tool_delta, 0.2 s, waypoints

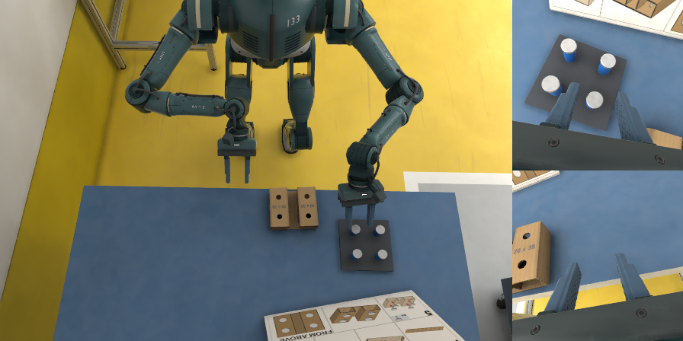R -73 1098 416, -1 58 -82, -100 1 2, 45. L 269 1066 272, 8 76 -64, -99 0 -13, 46. Base. Camera 1162, -1 93 37, 100 2 0

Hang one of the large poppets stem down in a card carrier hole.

R500500500 L492502520500500500500
